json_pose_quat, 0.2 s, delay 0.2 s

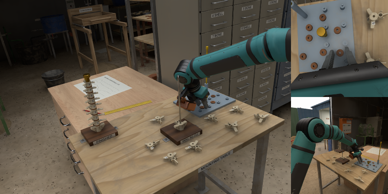R 862 -202 30, -9 -46 -88, -98 17 0, 35. Camera 338 740 605, 62 -66 -43, -76 -65 -10
{"arm": {"position": [0.862, -0.202, 0.030], "rotation": [0.186, 0.625, -0.743, 0.154], "gripper": 0.035}}

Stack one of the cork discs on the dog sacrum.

{"arm": {"position": [0.862, -0.202, 0.029], "rotation": [0.186, 0.624, -0.743, 0.154], "gripper": 0.029}}
